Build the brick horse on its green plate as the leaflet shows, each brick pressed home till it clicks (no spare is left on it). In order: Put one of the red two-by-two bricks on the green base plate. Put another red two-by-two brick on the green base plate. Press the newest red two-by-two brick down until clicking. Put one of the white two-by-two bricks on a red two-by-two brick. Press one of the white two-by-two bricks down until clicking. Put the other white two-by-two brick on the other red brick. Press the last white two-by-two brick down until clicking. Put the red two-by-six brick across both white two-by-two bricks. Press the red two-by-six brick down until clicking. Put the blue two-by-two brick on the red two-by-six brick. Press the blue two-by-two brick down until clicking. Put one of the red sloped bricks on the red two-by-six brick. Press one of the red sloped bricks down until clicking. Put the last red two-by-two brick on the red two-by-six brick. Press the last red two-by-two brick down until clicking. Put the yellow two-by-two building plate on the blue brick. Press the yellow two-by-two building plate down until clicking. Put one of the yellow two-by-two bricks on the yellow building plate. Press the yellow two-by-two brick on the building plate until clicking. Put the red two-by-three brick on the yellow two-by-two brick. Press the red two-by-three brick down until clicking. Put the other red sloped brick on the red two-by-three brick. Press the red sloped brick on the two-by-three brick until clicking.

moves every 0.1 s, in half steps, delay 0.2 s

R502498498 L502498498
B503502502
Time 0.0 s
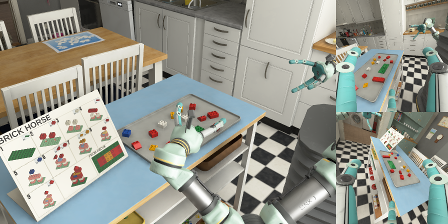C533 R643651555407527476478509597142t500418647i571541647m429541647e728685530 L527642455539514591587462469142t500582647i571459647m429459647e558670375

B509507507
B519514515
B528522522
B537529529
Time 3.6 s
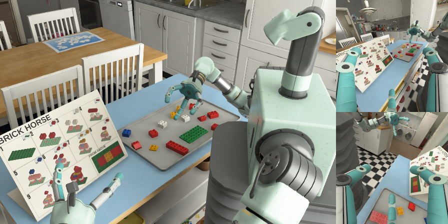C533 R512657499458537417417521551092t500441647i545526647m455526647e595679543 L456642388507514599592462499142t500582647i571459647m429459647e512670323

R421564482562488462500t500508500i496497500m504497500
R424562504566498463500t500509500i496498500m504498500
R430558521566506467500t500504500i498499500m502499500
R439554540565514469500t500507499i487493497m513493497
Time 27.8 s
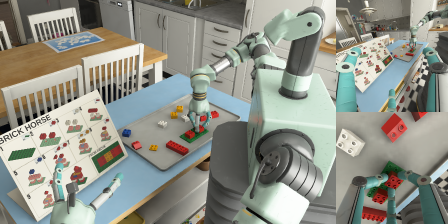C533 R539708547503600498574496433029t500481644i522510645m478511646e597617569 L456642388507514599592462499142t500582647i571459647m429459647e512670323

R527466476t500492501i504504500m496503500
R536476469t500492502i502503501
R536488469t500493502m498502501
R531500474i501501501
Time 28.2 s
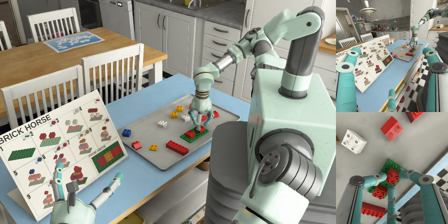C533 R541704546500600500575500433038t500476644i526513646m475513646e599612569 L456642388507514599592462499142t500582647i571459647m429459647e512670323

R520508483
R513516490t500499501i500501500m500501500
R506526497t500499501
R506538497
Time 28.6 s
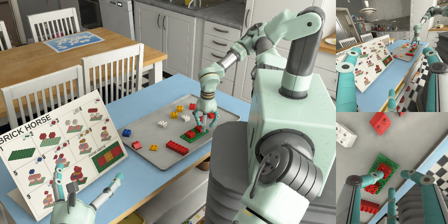C533 R546703542500600500574500433046t500470646i527515647m472515647e600608568 L456642388507514599592462499142t500582647i571459647m429459647e512670323

R508538497t500499501
R509532495t500497502
R509506493
R509482495t500495504
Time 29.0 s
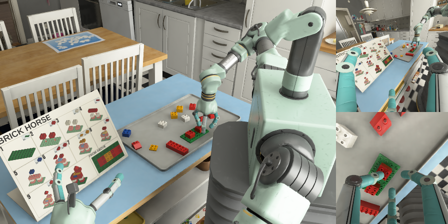C533 R545704542497600502574503433045t500471644i527516647m473516647e600608568 L457642388507514599592462499142t500582647i571459647m429459647e512670323

R507476495
Rt500497503
Rt500501500
Rt500502499
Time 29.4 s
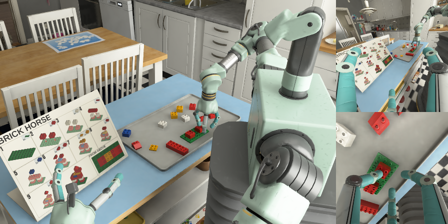C533 R546703541499600501574501433048t500467647i527516647m473516647e600607568 L456642388507514599592461499142t500582647i571459647m429459647e512670323

hold
Rt500501499
R502494500t500497499i503502500m497502500
R499482504t500493500i507504500m494504500
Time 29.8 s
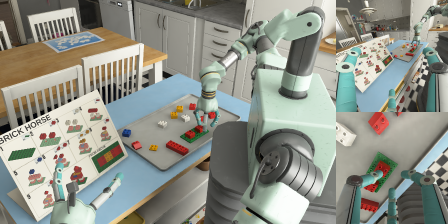C533 R546702541500600500574500433047t500468647i527516647m473516647e600606568 L457642388507514599592462499142t500582647i571459647m429459647e512670323

R495468511
R480466531500504502500t500496500m496502500
R464476551500506500500
R452490569500510500500
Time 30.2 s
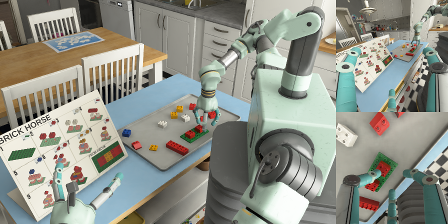C533 R546700542500600500575499433058t500463647i532519647m468519647e600605568 L456642388507514599592462499142t500582647i571459647m429459647e512670323

R446502578500512500500
R446510580500512500500
R446514580500512500500
R448516579500512500500
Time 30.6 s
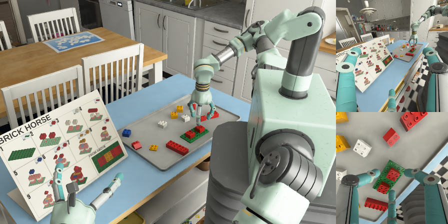C533 R539697551500600500572499430062t500461647i534520647m466520647e599607568 L456642388507514599592462499142t500582647i571459647m429459647e512670323

R449518575502512502500
R456518564502512502500
R466518549502512502500
R480514531500510500500
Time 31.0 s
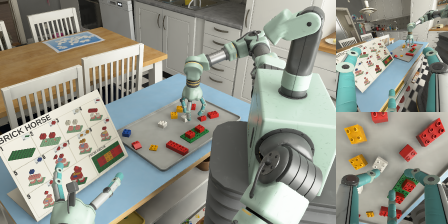C533 R530700563501600499567499426062t500461647i534520647m466520647e597618569 L456642388507514599592462499142t500582647i571459647m429459647e512670323

R490510515
R497504506502504500500
hold
hold
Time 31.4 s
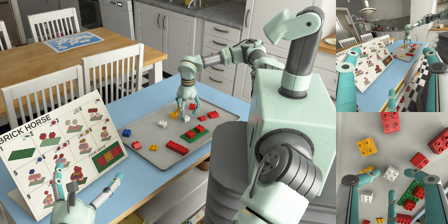C533 R525703570500600499563499422062t500461647i534520647m466520647e594626569 L456642388507514599592462499142t500582647i571459647m429459647e512670323

hold
hold
R504514498t500509500i493496500m507496500
R504530498t500512500i490494500m511494500
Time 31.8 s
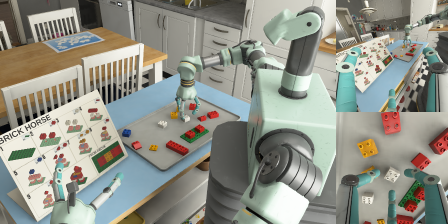C533 R525703570500600500562500422062t500461647i534520647m466520647e593627569 L456642388507514599592462499142t500582647i571459647m429459647e512670323

R504536498t500512500i490494500m511494500
R502530498t500512500i490494500m511494500
R502518498t500503500i495497500m505497500
Rt500503499i495497498m505497498
